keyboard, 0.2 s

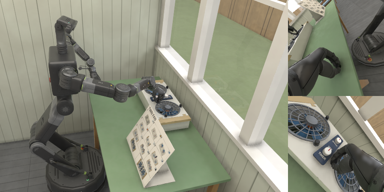R 175 1084 1630, 1 100 -7, 85 3 53, 7, tips 15 34 124, 25 55 126, 6 58 125, -10 43 56, -22 42 51. L -368 1188 1938, 0 100 1, -52 -1 85, 9, tips 15 -34 124, 24 -58 125, 6 -58 126, -10 -40 59, -21 -40 53. Base. Camera 2006, 4 54 84, 100 -6 0

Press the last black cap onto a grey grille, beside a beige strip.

R> x7 thumb 1 0 0 index -1 -1 -1 L> a1 s1 x9 thumb -1 0 0
